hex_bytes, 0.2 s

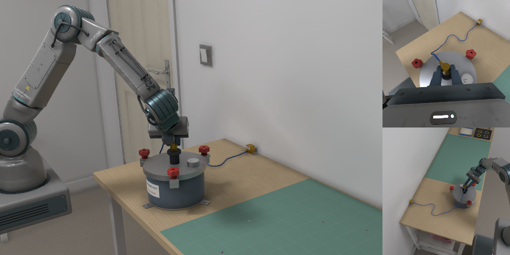R -78 456 1271, 6 70 71, 100 0 -8, 21. Camera 645, -2 31 95, 100 5 0

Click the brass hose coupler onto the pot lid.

8398017C5800800800EB4
